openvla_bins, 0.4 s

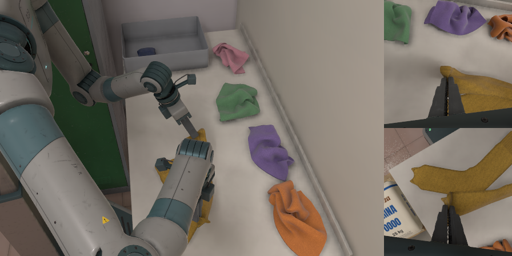R 10 236 999, 2 68 74, 46 -66 59, 3. L 4 17 1204, 40 61 68, 39 56 -73, 4. Base. Camera 1029, -1 -68 -73

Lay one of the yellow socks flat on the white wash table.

107 149 117 128 128 128 6 110 149 117 128 116 136 3 128 128 128
